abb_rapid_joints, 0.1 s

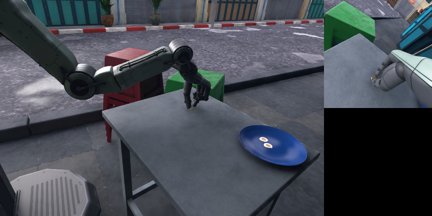R joints 19 31 82 15 -83 -25, 722 -148 722, -7 -1 -100, 99 15 -7, 4, tips 20 40 149, 21 73 150, 8 52 89, -13 49 80. Torso joints 476. Camera 260 -750 1124, 40 77 -50, 89 -45 3
MoveAbsJ [18.8,30.8,82.1,14.7,-83.4,-25.5], vmax, fine, tool0;
g_MoveTo 3.7;
Set_thumb [19.7,39.6,148.7];
Set_index [21.1,72.5,150.0];
Set_middle [7.9,52.4,89.4];
Set_ring [-13.3,48.5,79.7];
Set_torso [476.3];

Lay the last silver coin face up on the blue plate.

MoveAbsJ [18.9,30.3,82.9,14.8,-83.6,-25.5], vmax, fine, tool0;
g_MoveTo 4.1;
Set_thumb [19.8,39.4,148.8];
Set_index [21.6,73.6,150.6];
Set_middle [7.9,52.1,89.8];
Set_ring [-13.2,48.3,80.2];
